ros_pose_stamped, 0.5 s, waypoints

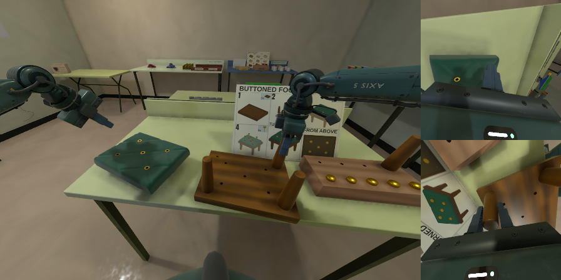R 495 -232 912, 0 -1 -100, -93 36 -1, 30. L 567 393 955, 49 -23 -84, 76 -36 54, 0. Base. Camera 116 3 1204, 82 2 -57, 3 -100 0
right_pose: {position: {x: 0.4947, y: -0.2316, z: 0.9124}, orientation: {x: 0.567, y: -0.824, z: 0.005, w: 0.000}}
right_gripper: {position: 0.0301}
left_pose: {position: {x: 0.5674, y: 0.3928, z: 0.9552}, orientation: {x: 0.812, y: 0.511, z: 0.150, w: 0.238}}
left_gripper: {position: 0.0000}
base: {forward: 0.0000, left: 0.0000, turn_left: 0.000}

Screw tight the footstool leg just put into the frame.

right_pose: {position: {x: 0.4952, y: -0.2314, z: 0.9124}, orientation: {x: 0.561, y: -0.828, z: 0.001, w: 0.005}}
right_gripper: {position: 0.0001}
left_pose: {position: {x: 0.5682, y: 0.3924, z: 0.9545}, orientation: {x: 0.810, y: 0.514, z: 0.151, w: 0.237}}
base: {forward: 0.0000, left: 0.0001, turn_left: 0.000}
